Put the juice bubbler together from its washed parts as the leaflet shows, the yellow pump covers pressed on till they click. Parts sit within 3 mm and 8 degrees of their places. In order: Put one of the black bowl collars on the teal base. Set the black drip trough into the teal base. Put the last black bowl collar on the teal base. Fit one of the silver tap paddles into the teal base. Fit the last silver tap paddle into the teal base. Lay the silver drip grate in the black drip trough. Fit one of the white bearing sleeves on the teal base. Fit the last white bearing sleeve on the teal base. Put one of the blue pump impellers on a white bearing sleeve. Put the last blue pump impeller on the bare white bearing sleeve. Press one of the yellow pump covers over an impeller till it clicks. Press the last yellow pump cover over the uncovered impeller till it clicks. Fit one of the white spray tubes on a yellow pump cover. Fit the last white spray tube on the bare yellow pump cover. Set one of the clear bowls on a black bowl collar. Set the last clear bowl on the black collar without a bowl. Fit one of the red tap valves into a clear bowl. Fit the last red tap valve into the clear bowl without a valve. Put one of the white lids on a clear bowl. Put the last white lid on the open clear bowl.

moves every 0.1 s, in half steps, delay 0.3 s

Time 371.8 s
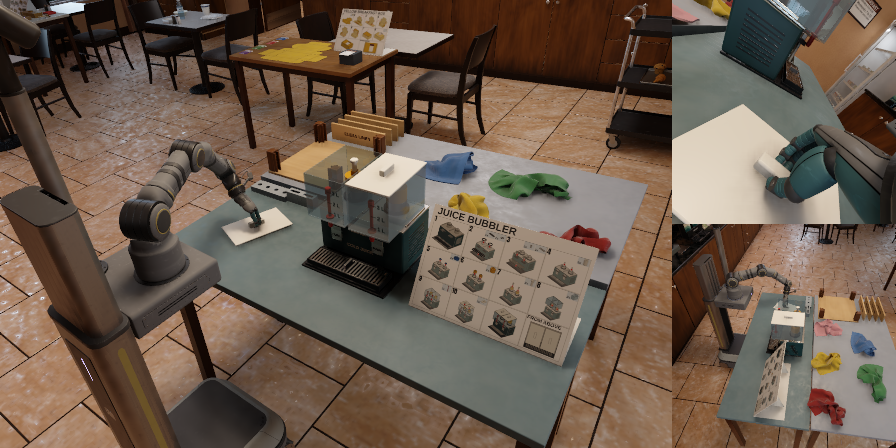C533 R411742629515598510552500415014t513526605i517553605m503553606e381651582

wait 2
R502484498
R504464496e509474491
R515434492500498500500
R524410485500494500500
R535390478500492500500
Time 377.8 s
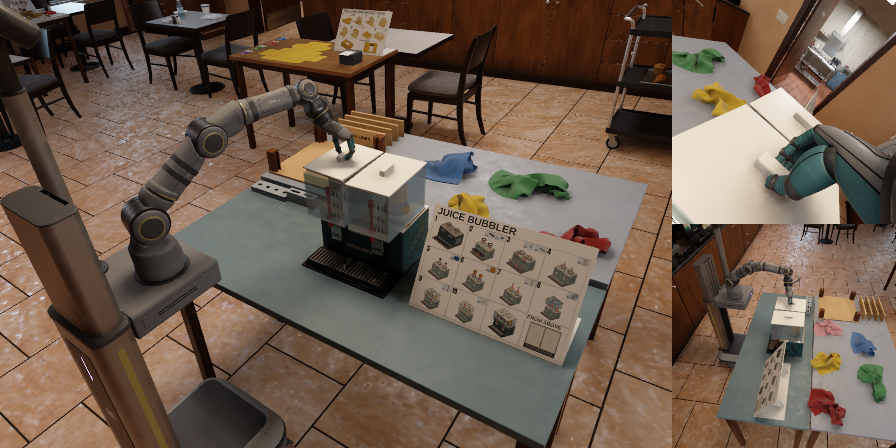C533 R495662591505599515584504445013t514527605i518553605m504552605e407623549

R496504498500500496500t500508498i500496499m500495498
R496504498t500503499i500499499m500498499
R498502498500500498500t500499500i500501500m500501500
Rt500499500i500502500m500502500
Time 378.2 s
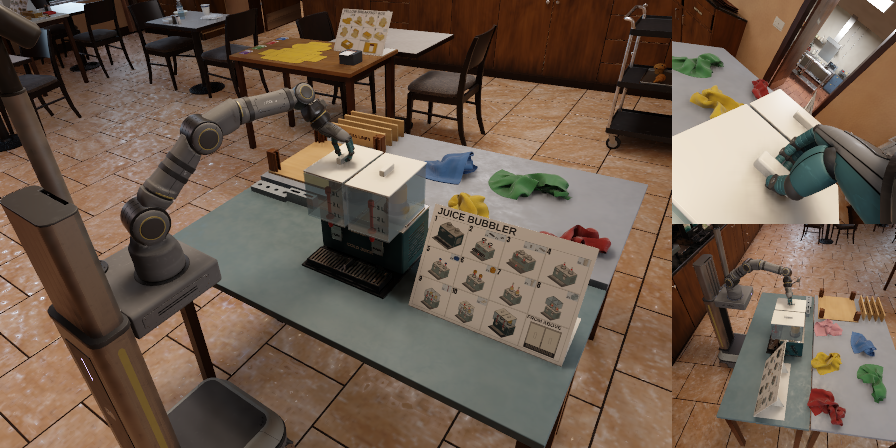C533 R495663591509599514584500446014t514527605i518553605m504552605e405620548

Rt500498500i500502500m500502500
R500500500t500498500i500503500m500503500
Rt500494500i500504500m500504500
Rt499496500i500502500
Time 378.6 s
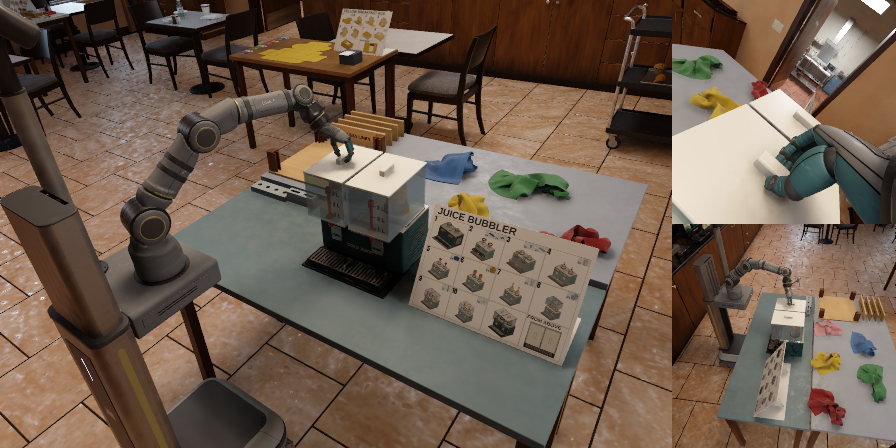C533 R495664591510598515584500446017t514525605i518555605m504554605e404620548

Ri500501500
hold
hold
hold
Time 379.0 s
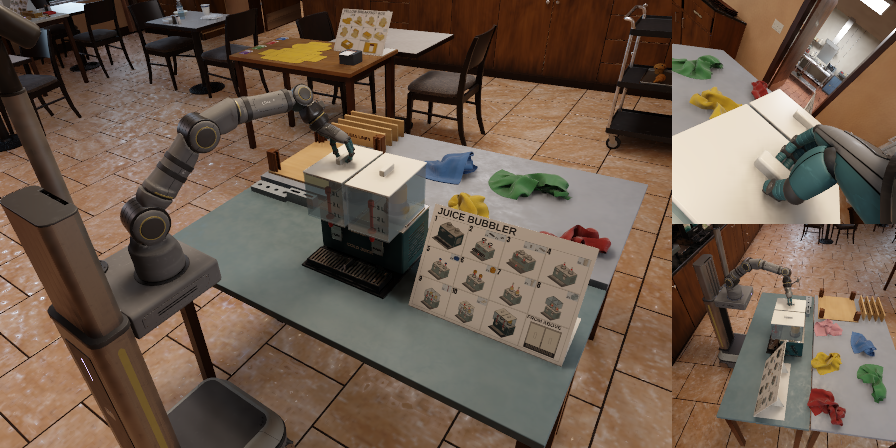C533 R495664591510598514584500446025t513520605i518558605m504558605e404620548

R500482500
R496462498t500498500i500502500m500502500
R479440488t500493500i500508500m500507500e486478480
R457432473t500488500i500512500m500512500
R427444453
R406466443
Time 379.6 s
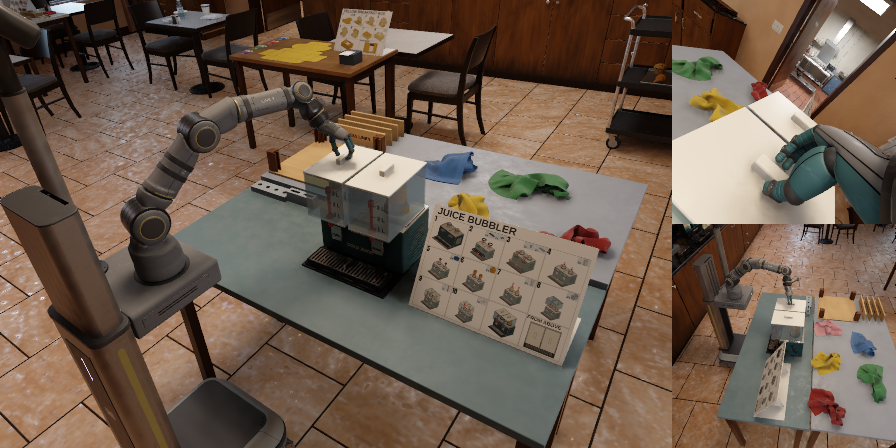C533 R494659591510598515584500445029t513519605i518560605m503560606e404619548

R408486443
R421494453i500501500
R446498466
R462498478
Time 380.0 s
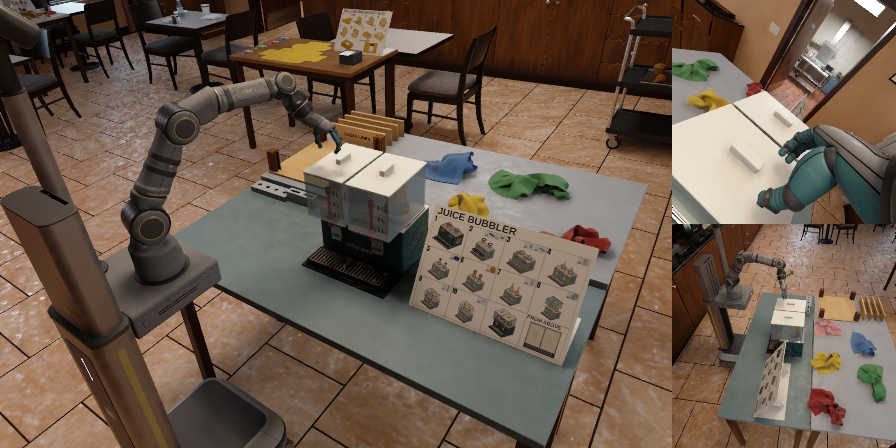C533 R480651582511598515584499446049t513509605i518570605m503570606e391607538

R478500485
R485500490
R493500495
hold
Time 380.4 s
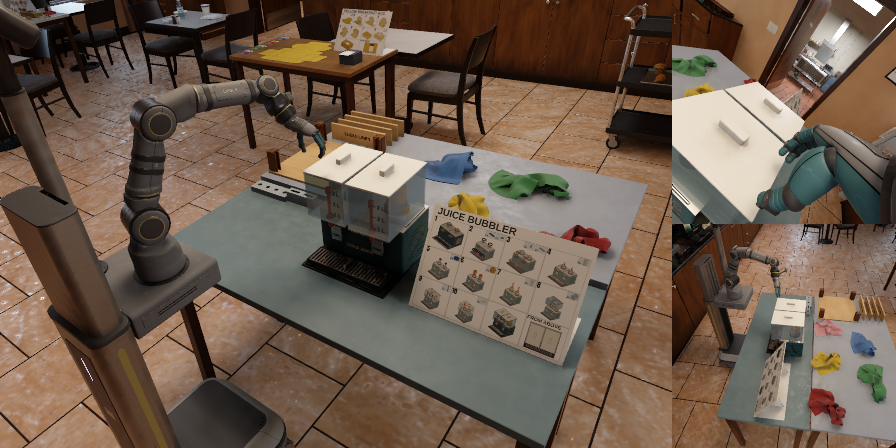C533 R472651577510598515584499446050t513508605i518570605m503570606e383603532

hold
hold
hold
hold
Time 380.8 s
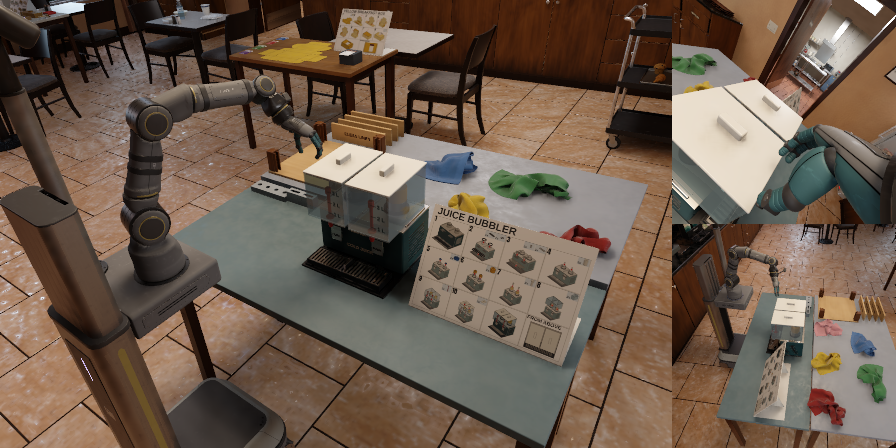C533 R471651577510598515584500446050t513508605i518570605m503570606e383602532

hold
hold
hold
hold
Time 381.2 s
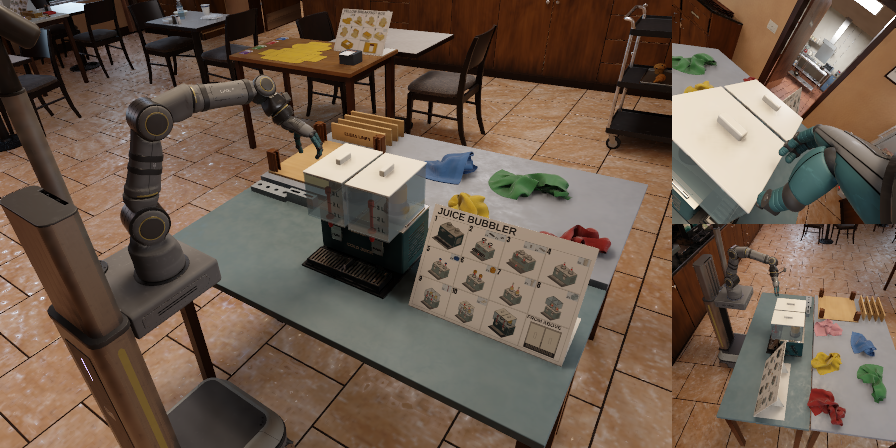C533 R471651577510598515584500446050t513508605i518570605m503570606e383602532

hold
hold
hold
hold
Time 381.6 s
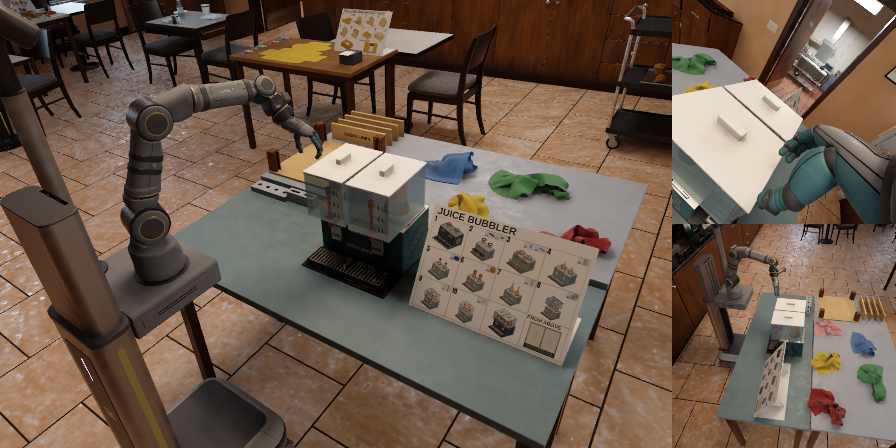C533 R471651577510598515584500446050t513508605i518570605m503570606e383602532

done
